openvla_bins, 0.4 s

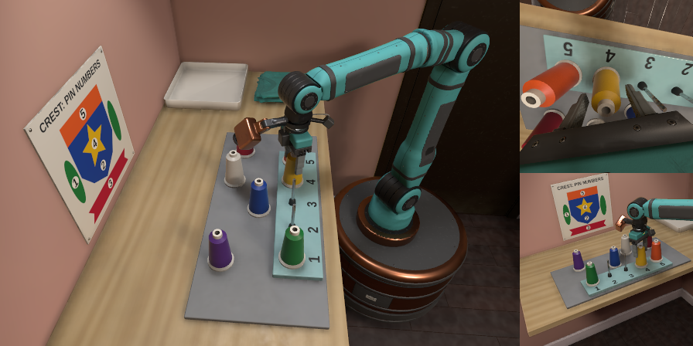R 96 -32 1028, 0 73 69, 31 65 -69, 67. Camera 787, 0 -73 -69

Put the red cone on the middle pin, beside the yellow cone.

127 116 117 128 128 128 181
